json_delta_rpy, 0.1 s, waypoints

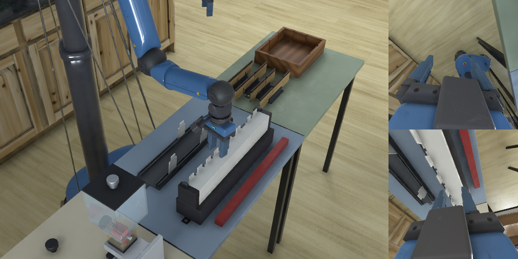R 314 -592 202, 0 0 -100, 51 -86 0, 40. L 500 394 203, 0 0 -100, 0 -100 0, 94. Base. Camera 25 -1618 1202, 15 74 -65, 98 -20 0

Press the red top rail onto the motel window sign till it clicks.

{"right": {"position": {"x": 0.4, "y": 1.1, "z": 0.5}, "rotation": {"roll": -0.1, "pitch": 0.0, "yaw": 0.0}}, "left": {"position": {"x": 0.4, "y": 1.6, "z": -0.9}, "rotation": {"roll": -0.1, "pitch": 0.0, "yaw": 0.0}}, "base": {"forward": 9.2, "left": -31.9, "turn_left": 5.9}}
